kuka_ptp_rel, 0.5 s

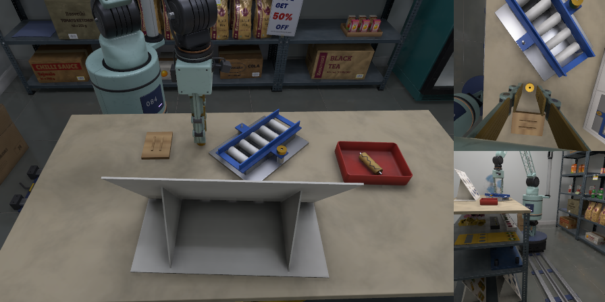R joints 22 24 125 0 31 -55, 568 -220 905, 0 0 -100, 54 -84 0, 40. Torso joints 18. Base. Camera 997 -743 1495, -38 59 -71, 84 55 1

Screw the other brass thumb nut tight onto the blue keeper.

PTP_REL {A1 0.08, A2 1.84, A3 0.71, A4 -0.01, A5 -2.55, A6 -0.07}
